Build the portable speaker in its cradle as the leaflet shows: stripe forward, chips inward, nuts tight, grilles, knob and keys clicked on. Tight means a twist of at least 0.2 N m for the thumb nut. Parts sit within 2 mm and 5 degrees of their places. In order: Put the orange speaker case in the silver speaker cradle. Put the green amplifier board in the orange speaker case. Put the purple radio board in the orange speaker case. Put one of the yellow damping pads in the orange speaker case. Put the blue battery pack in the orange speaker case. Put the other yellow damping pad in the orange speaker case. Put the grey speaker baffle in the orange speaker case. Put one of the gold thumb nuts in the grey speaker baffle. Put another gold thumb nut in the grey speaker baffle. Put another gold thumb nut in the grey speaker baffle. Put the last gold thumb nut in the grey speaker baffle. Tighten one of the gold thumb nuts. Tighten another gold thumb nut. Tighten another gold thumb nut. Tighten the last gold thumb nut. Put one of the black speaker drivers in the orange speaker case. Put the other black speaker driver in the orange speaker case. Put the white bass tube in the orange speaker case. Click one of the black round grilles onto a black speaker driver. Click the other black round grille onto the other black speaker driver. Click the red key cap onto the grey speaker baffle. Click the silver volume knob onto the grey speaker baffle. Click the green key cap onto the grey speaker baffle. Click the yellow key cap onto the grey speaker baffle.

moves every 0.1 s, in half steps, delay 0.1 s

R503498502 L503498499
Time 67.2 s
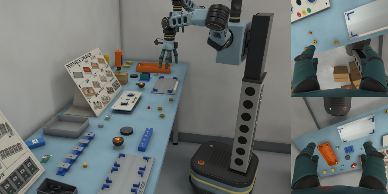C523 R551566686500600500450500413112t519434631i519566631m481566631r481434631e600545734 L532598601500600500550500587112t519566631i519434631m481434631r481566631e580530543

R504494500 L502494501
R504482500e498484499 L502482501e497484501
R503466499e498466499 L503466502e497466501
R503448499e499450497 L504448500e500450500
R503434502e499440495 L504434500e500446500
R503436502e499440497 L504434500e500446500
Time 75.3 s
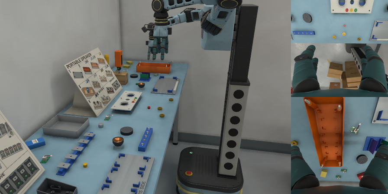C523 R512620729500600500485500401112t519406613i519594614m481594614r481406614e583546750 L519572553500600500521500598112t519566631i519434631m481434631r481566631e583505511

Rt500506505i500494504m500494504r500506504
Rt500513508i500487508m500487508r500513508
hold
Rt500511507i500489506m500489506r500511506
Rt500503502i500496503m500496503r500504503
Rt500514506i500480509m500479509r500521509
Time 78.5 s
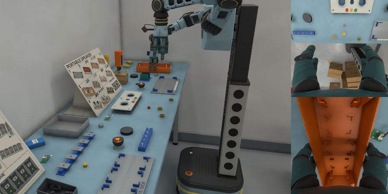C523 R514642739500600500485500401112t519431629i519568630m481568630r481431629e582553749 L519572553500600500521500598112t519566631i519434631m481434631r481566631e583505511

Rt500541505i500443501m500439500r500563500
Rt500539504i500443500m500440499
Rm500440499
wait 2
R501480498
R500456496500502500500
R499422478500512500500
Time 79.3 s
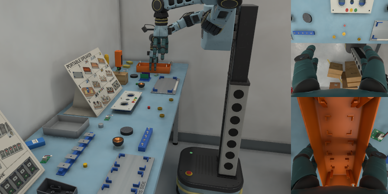C523 R514641739500600500485500401112t519436630i519565631m481565631r481435631e583553749 L519572553500600500521500598112t519566631i519434631m481434631r481566631e583505511

R499402455500522500500e507466509
R496418421501540498500e488474500
R493448391501554498500e467486489
R489476372501566498500
R487490362500570500500
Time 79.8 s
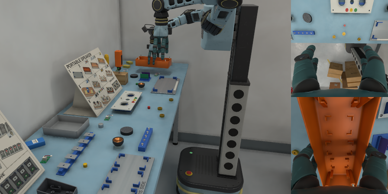C523 R513627728500600500466500406112t519436630i519565631m481565631r481435631e583548750 L519572553500600500521500598112t519566631i519434631m481434631r481566631e583505511

R489494360499570502500
R491494359499570502500
R491494359497570501500
R491494359497570501500e427516447
R490496361497570501500e427516440
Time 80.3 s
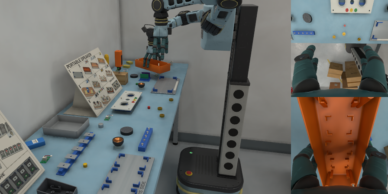C523 R510626700500600501425501433112t519436630i519565631m481565631r481435631e571551743 L519572553500600500521500598112t519566631i519434631m481434631r481566631e583505511

R489496360499570502500e426516432
R489496360499570502500e429520424
R490494361500570500500e431520417
R490494361499570502500e435520410
R492494362499568502500e441520404
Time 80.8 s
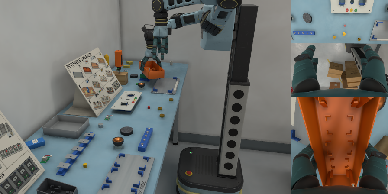C523 R508625672500600501403501477112t519436630i519565631m481565631r481435631e556555729 L519572552500600500521500598112t519566631i519434631m481434631r481566631e583505511

R493496377499562502500e453518411
R495496399499550502500e465514423
R499496436499534502500e479508450
R501496468
hold
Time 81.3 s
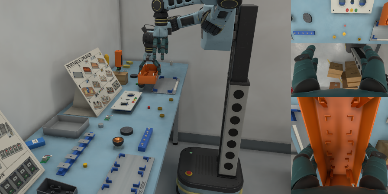C523 R506625649501600501402500518112t519436630i519565631m481565631r481435631e546558713 L519572552500600500521500598112t519566631i519434631m481434631r481566631e583505511

hold
hold
Rt500538504i500445500
hold
hold
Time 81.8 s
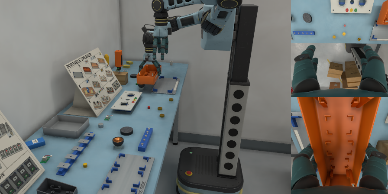C523 R506625647500600500402500521112t519436630i519565631m481565631r481435631e546558712 L519572552500600500521500598112t519566631i519434631m481434631r481566631e583505511

hold
R502498504
hold
R503498502
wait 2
R526504507
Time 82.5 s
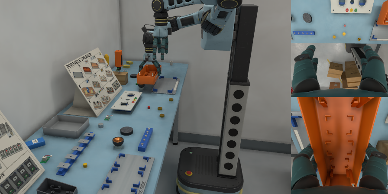C523 R506625647500600500402500521112t519436630i519564630m481565631r481435631e546558712 L519572552500600500521500598112t519566631i519434631m481434631r481566631e583505511

R548510513
R575518519
R591522524
R601524526500500500500
R602526524
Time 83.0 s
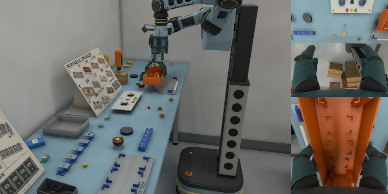C523 R517628650499600500402499521112t519436630i519564630m481565631r481436631e549560717 L519572552500600500521500598112t519566631i519434631m481434631r481566631e583505511

R590528521e529512536
R572530516e521508527
R547522512e514506515
R525514506
R511512504
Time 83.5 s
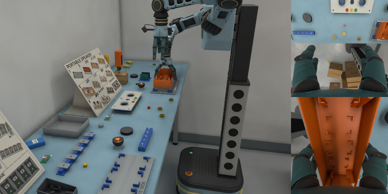C523 R532634654499600500402499520112t519436630i519564630m481565631r481436631e555563725 L519572552500600500521500598112t519566631i519434631m481434631r481566631e583505511

R503514502
R502518501
R502520501
R503522502
R503522502
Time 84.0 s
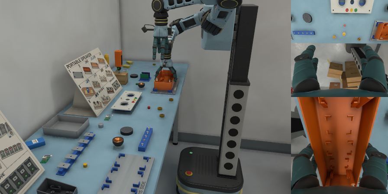C523 R533637654500600501402500521112t519436630i519564630m481565631r481436631e556564725 L519572552500600500521500598112t519566631i519434631m481434631r481566631e583505511

hold
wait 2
R502502501t500529505i500459504m500454504r500546504
Rt500509503i500486504m500485504r500515504
Rt500499500i500501500m500501500r500499500
Rt500497500i500503500m500503500r500497500
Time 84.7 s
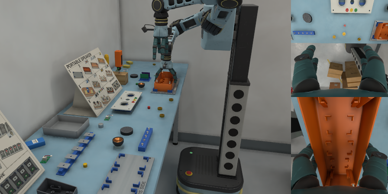C523 R533640654500600500402500520112t519435630i519566630m481566630r481435630e556565724 L519572552500600500521500598112t519566631i519434631m481434631r481566631e583505511

Rt500496499i500504499m500504499r500496499
Rt500489494i500510495m500510494r500489494
Rt500489493i500510494m500510493r500489493
Rt500492495i500507496m500506495r500492495
Rt500499499i500501499m500501499r500499499
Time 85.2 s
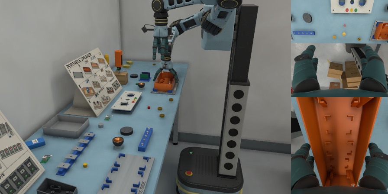C523 R533640654500600500402500521112t519423624i519577625m481577625r481423625e556566724 L519572552500600500521500598112t519566631i519434631m481434631r481566631e583505511

Rt500502501
R503494502m500498501
R503474502t500501501m500499501
R501450503500498500500
R493426508500488500500
R481416516500474500500
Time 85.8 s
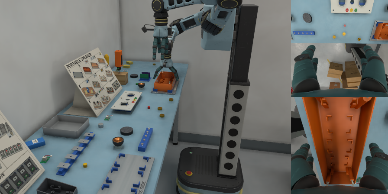C523 R533635654500600500402500520112t519424625i519576625m481576625r481423625e556564725 L519572552500600500521500598112t519566631i519434631m481434631r481566631e583505511

R463434534500452500500
R446462547500430500500e499454521
R433484558501416498500
R428494562501408498500
R425498562500406500500
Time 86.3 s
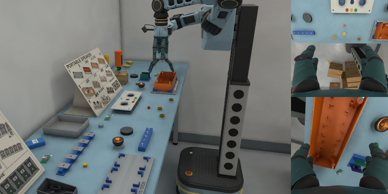C523 R523625662500600500402500479112t519424625i519576625m481576625r481423625e556556729 L519572552500600500521500598112t519566631i519434631m481434631r481566631e583505511

R427498563500404500500
R427498563499404502500
R428498562500404500500
R428500562500406500500
R429502560500408500500
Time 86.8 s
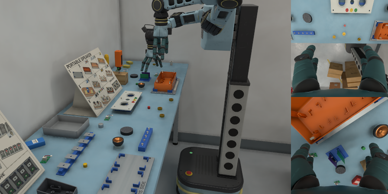C523 R508625674501600500436500423112t519424625i519576625m481576625r481423625e556552731 L519572552500600500521500598112t519566631i519434631m481434631r481566631e583505511

R438514553499420502500e490496489
R451526543499436502500
R472526527501458503500
hold
hold
